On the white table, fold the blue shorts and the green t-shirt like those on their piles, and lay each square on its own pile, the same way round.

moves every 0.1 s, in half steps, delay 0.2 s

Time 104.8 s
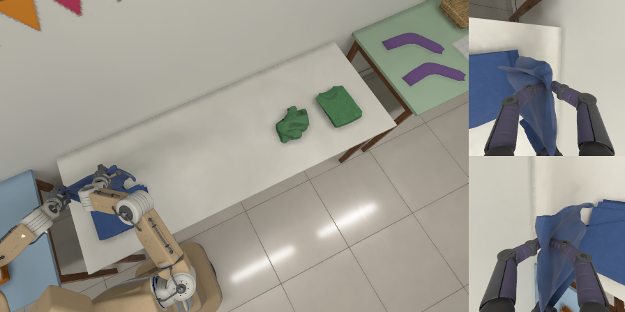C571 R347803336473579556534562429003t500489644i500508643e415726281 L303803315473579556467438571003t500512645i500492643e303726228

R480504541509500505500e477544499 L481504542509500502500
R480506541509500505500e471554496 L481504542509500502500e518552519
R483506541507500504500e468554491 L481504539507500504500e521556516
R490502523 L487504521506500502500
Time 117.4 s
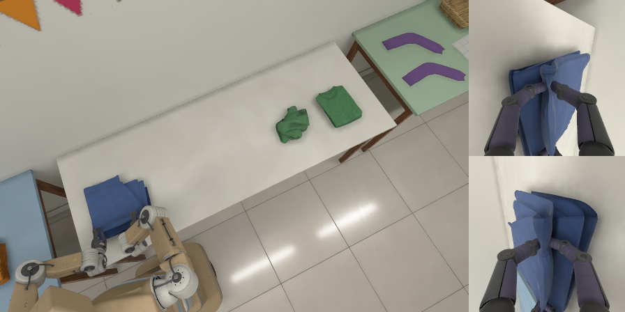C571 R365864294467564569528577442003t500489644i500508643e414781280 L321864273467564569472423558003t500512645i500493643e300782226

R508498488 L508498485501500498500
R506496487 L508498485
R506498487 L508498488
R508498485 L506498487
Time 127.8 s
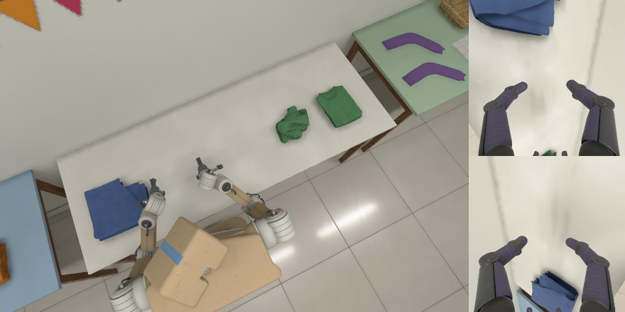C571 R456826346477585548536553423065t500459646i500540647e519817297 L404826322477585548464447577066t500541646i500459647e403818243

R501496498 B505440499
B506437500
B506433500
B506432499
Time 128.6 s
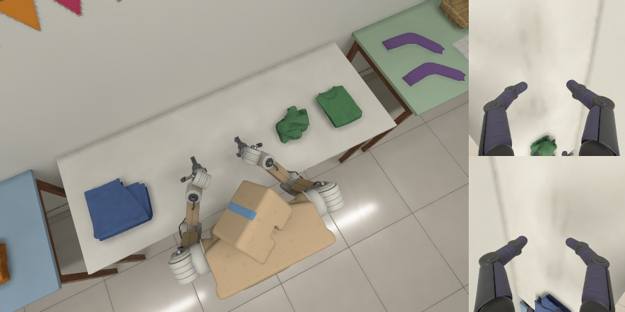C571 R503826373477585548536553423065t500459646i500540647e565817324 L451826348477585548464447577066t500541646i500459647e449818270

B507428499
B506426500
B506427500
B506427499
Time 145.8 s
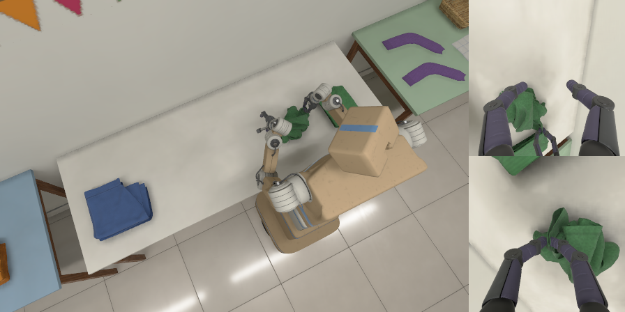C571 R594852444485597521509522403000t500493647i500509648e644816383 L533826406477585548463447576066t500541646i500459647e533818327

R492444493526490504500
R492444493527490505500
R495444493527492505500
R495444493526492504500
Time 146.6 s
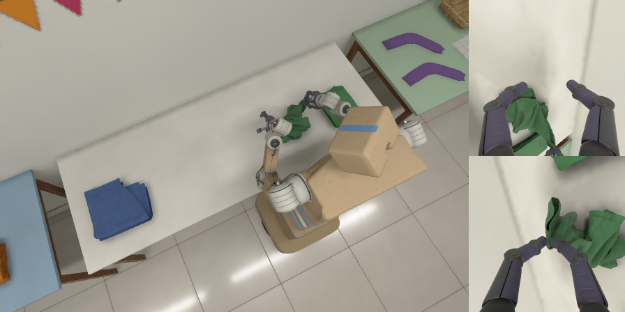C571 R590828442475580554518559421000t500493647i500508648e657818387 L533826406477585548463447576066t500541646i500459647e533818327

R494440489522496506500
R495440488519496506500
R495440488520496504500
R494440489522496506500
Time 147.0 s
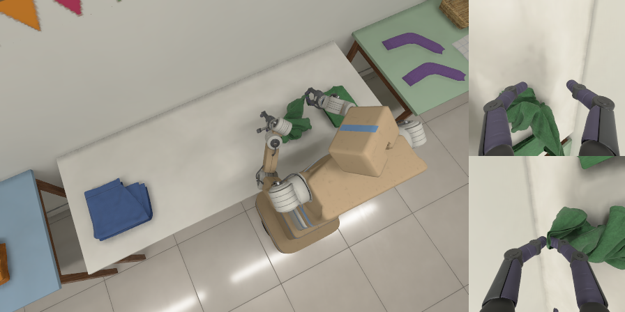C571 R589816441469568566519573434000t500493647i500508648e662814395 L533826406477585548463447576066t500541646i500459647e533818327

R494442489522498506500
R495442488520498504500
R494440489520496504500
R494440489519496506500
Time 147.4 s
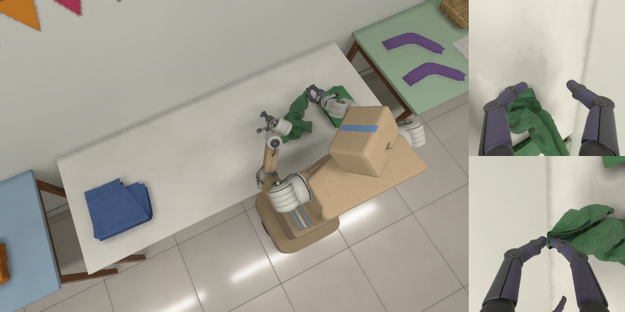C571 R587803439465555576517583447000t500493647i500508648e663808402 L533826406477585548463447576066t500541646i500459647e533818327

R495444490519496506500
R497466492511498502500
hold
R500496497
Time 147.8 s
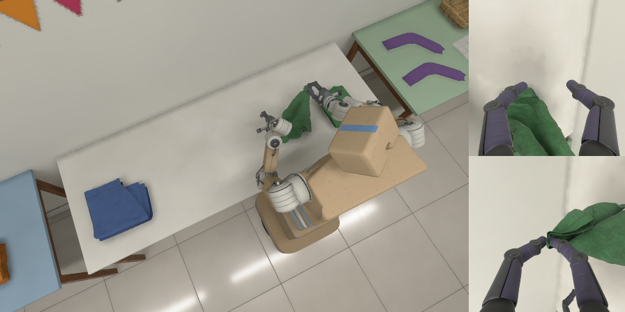C571 R586791437461543581515590460000t500493647i500508648e661803408 L533826406477585548463447576066t500541646i500459647e533818327

hold
hold
hold
R500496497502500501500
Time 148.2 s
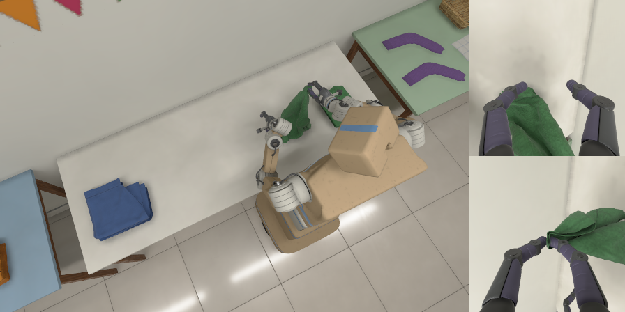C571 R586790437461543582515590460000t500493647i500508648e661802409 L533826406477585548463447576066t500541646i500459647e533818327

hold
hold
hold
hold
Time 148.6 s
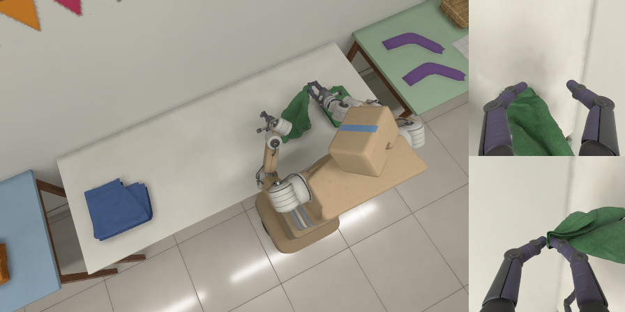C571 R586790437461542582515591461000t500493647i500508648e661802409 L533826406477585548463447576066t500541646i500459647e533818327

R501466498509500502500e498484514
R502434501516500506500
R502422504519500509500
R500420503520498507500
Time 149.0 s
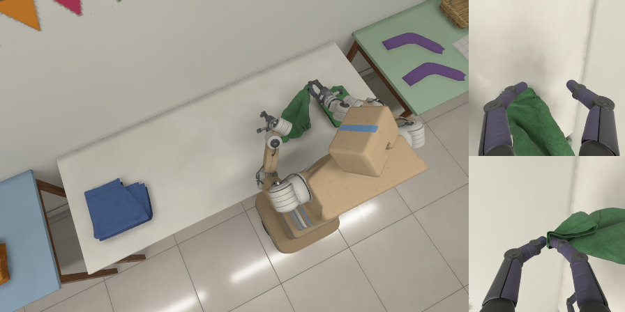C571 R586785438460538584514593465000t500493647i500508648e661800410 L533826406477585548463447576066t500541646i500459647e533818327

R502422501520500507500
R502420501522500509500
R500420503522500509500
R502422504520500507500
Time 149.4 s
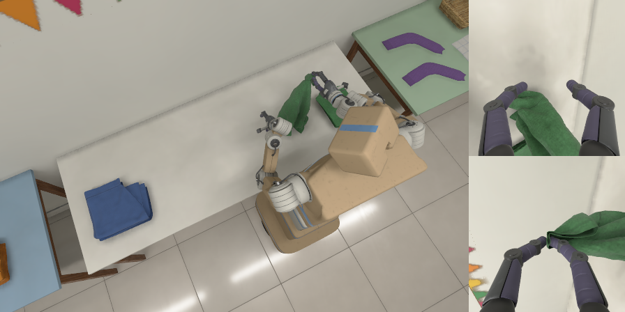C571 R586769439458523588508597479000t500493647i500508648e657794415 L533826406477585548463447576066t500541646i500459647e533818327

R500420503519500509500
R502422501519498509500
R503422500517500507500
R504420495516500506500
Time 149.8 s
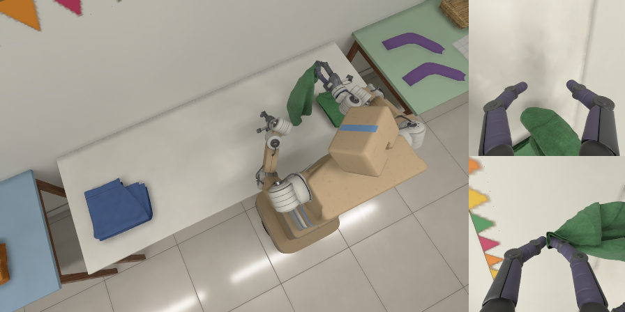C571 R586752440457507590502600493000t500493647i500508648e655786419 L533826406477585548463447576066t500541646i500459647e533818327

R504420493513500506500
R505424494513500506500
R505422494513500506500
R505420494513500506500
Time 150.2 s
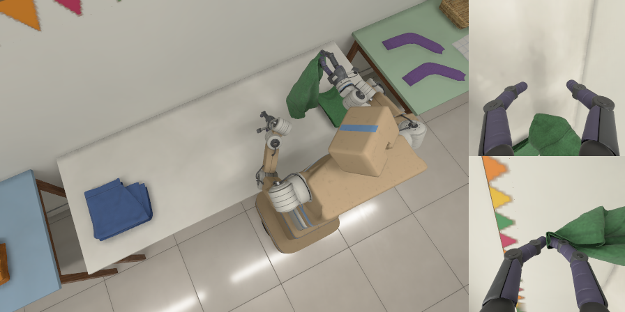C571 R587735440457496590498600503000t500493647i500508648e651779421 L533826406477585548463447576066t500541646i500459647e533818327

R505422494513500506500
R504422493513500506500
R504422495513500506500
R504422495513500506500
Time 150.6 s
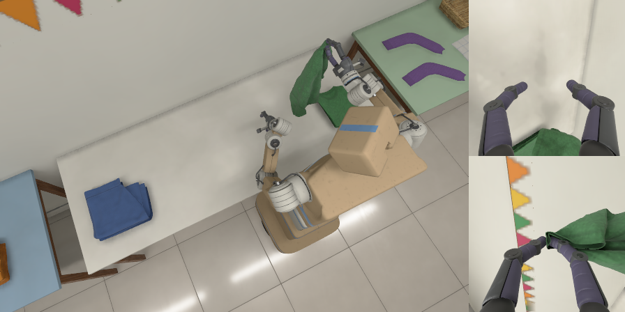C571 R588718439457486589494599513000t500493647i500508648e647771423 L533826406477585548463447576066t500541646i500459647e533818327

R505422494513500506500
R504426493512500505500
R504454495507500504500
hold
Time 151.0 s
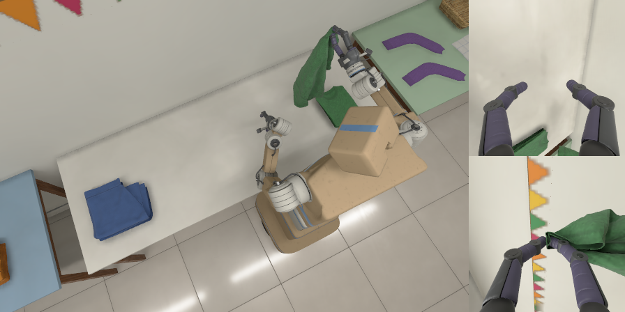C571 R588702439458476588490597521000t500493647i500508648e644762424 L533826406477585548463447576066t500541646i500459647e533818327

R503496497
hold
hold
hold
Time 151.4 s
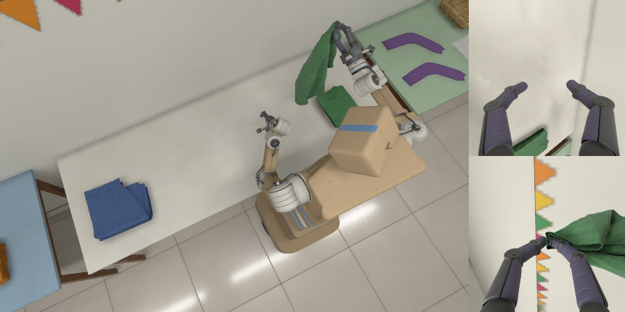C571 R589698439458474587488597523000t500493647i500508648e643759424 L533826406477585548463447576066t500541646i500459647e533818327

hold
hold
hold
hold
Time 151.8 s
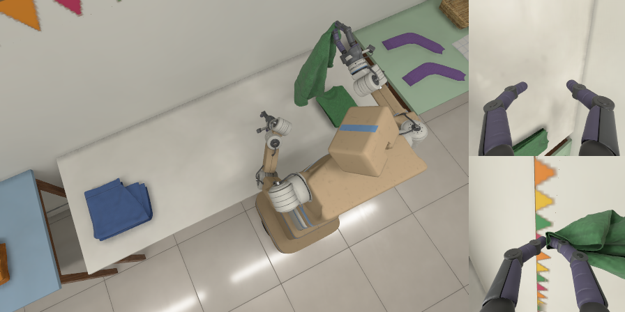C571 R589698439458474587488597523000t500493647i500508648e643759424 L533826406477585548463447576066t500541646i500459647e533818327

hold
hold
hold
hold
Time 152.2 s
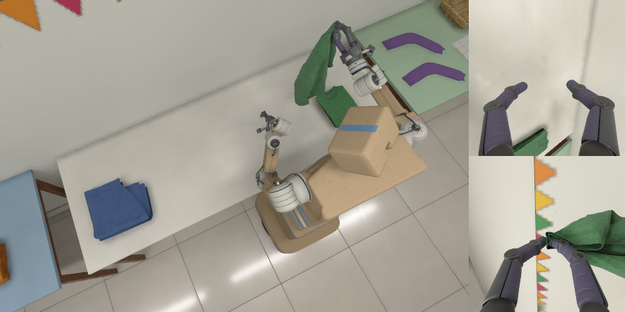C571 R589698439458474587488597523000t500493647i500508648e643759424 L533826406477585548463447576066t500541646i500459647e533818327

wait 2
R501496496 B500504500
B500512500
B500521500
B500529500
B500537500
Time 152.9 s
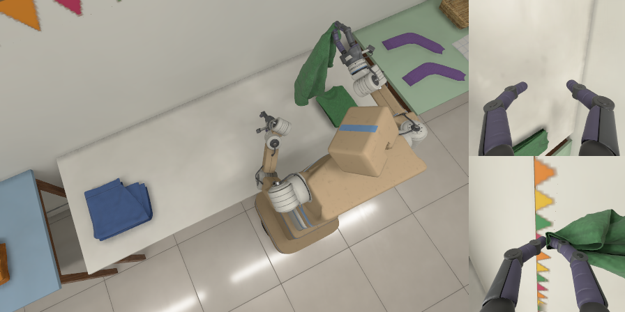C571 R588698438458474587488597523000t500493647i500508648e641759423 L532826405476585548463447576066t500541646i500459647e531818326

B499544500
B499550500
B500556501
B500561501
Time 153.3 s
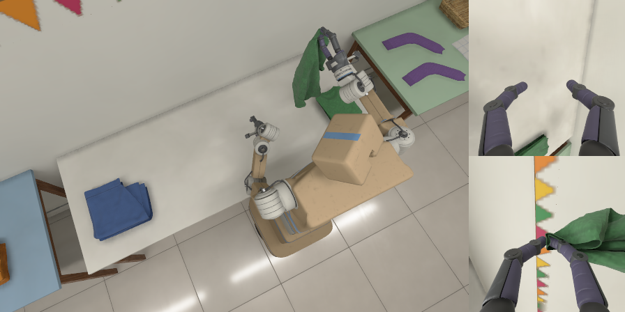C571 R573698431458474587488597523000t500493647i500508648e627758416 L517826398477585548463447576066t500541646i500459647e517818319

B499564500
B499568500
B500569500
B500571500
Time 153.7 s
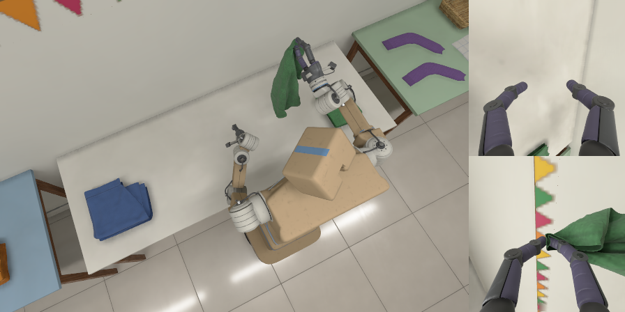C571 R549698420458474587488597523000t500493647i500508648e604759405 L494826386477585548463447576066t500541646i500459647e493818307

B499569500
B499569501
B499565501
B500563500
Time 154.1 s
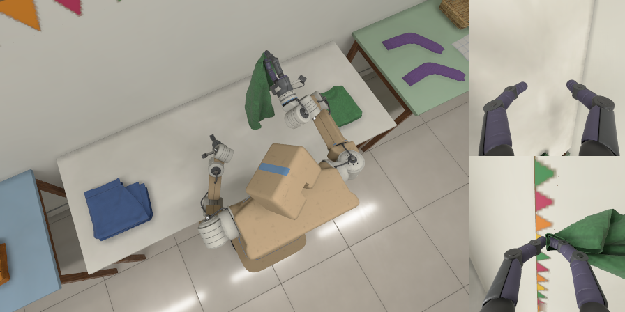C571 R521698406458474587488597523000t500493647i500508648e576759391 L466826373477585548463447576066t500541646i500459647e466818294

B500558500
B499553500
B499545500
B500539500
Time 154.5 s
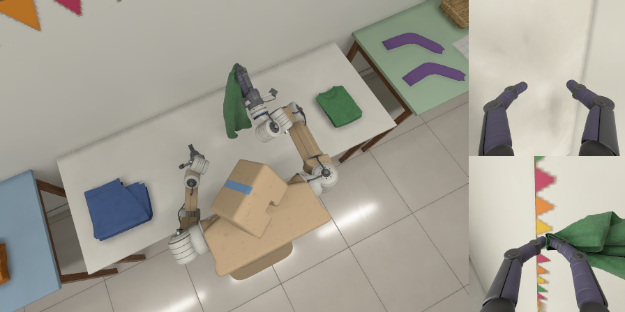C571 R497698394458474587488597523000t500493647i500508648e552759379 L441826361477585548463447576066t500541646i500459647e441818282

B500531500
B500523500
B500514500
hold
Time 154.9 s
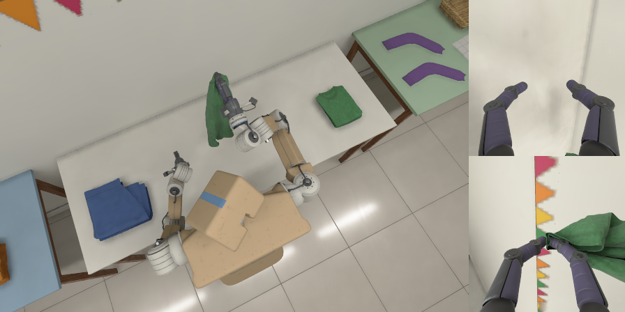C571 R481698386458474587488597523000t500493647i500508648e536759372 L426826353477585548463447576066t500541646i500459647e426818274

hold
hold
hold
hold
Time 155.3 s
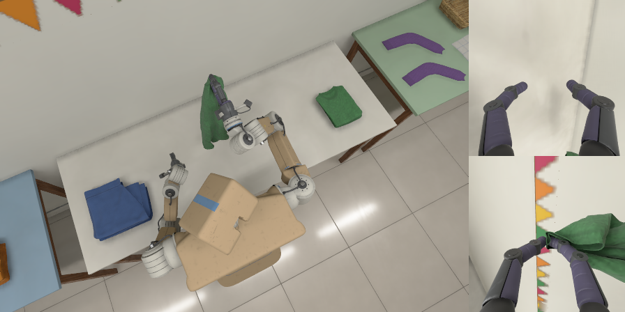C571 R478698385458474587488597523000t500493647i500508648e533759370 L423826352477585548463447576066t500541646i500459647e423818273

hold
hold
hold
hold
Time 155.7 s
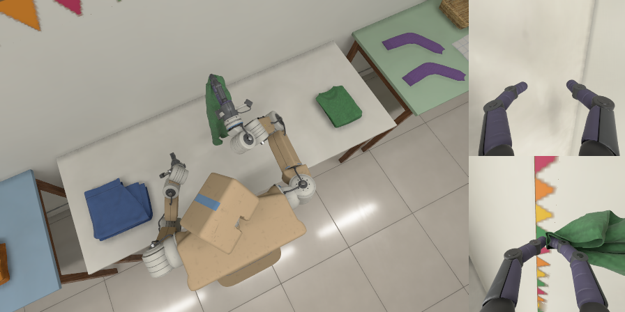C571 R478698385458474587488597523000t500493647i500508648e533759370 L423826352477585548463447576066t500541646i500459647e423818273

hold
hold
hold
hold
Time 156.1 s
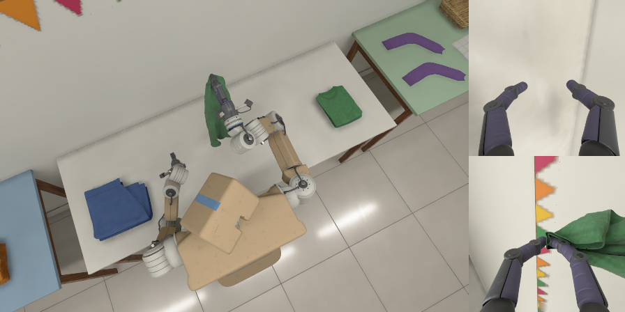C571 R478698385458474587488597523000t500493647i500508648e533759370 L423826352477585548463447576066t500541646i500459647e423818273

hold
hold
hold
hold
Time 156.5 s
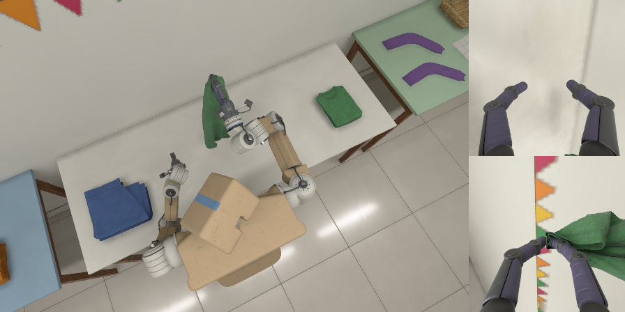C571 R478698385458474587488597523000t500493647i500508648e533759370 L423826352477585548463447576066t500541646i500459647e423818273

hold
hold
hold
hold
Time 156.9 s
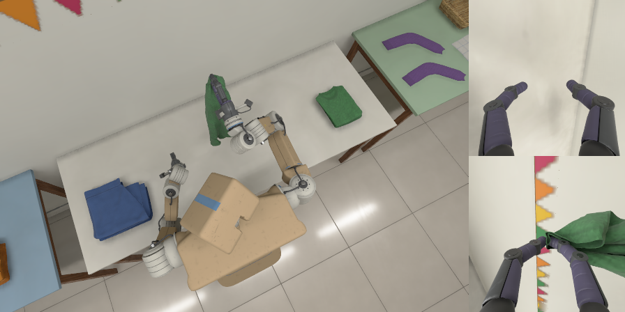C571 R478698385458474587488597523000t500493647i500508648e533759370 L423826352477585548463447576066t500541646i500459647e423818273

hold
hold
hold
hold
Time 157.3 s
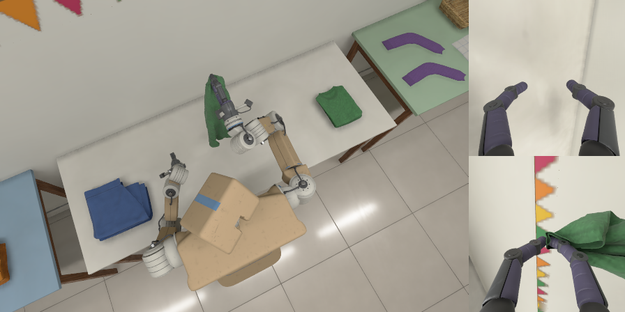C571 R478698385458474587488597523000t500493647i500508648e533759370 L423826352477585548463447576066t500541646i500459647e423818273

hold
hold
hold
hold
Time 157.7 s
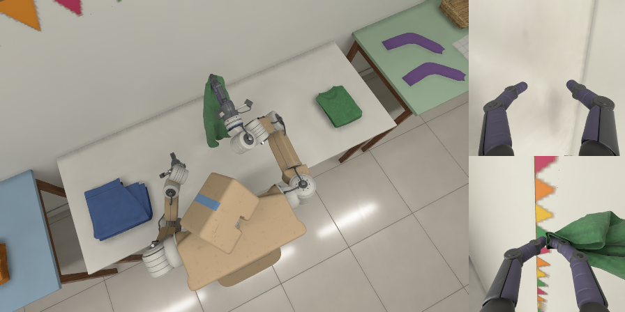C571 R478698385458474587488597523000t500493647i500508648e533759370 L423826352477585548463447576066t500541646i500459647e423818273

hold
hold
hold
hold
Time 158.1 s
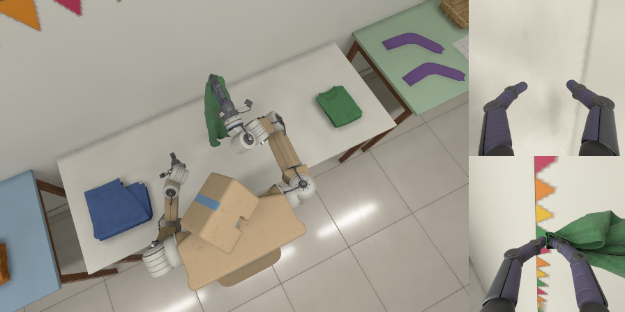C571 R478698385458474587488597523000t500493647i500508648e533759370 L423826352477585548463447576066t500541646i500459647e423818273

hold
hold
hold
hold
